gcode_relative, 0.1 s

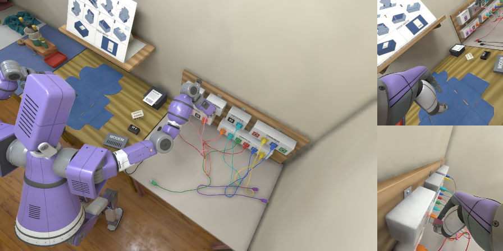R 561 -620 238, 25 -15 -96, -40 -91 4, 4, tips 16 33 124, 16 59 125, 7 45 63, -10 44 56. L 459 220 264, 0 -1 -100, -82 57 -1, 15, tips 15 -25 124, 15 -68 125, 6 -43 75, -10 -40 67. Base. Camera -157 -547 1251, 51 2 -86, 21 -97 10

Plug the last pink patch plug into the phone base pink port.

T1 G91 G1 X1.7 Y-0.5 Z-0.2 A0.0 B0.7 C0.4 S0.5
T2 G91 G1 X0.0 Y0.0 Z0.0 A0.0 B0.0 C0.0 S15.7
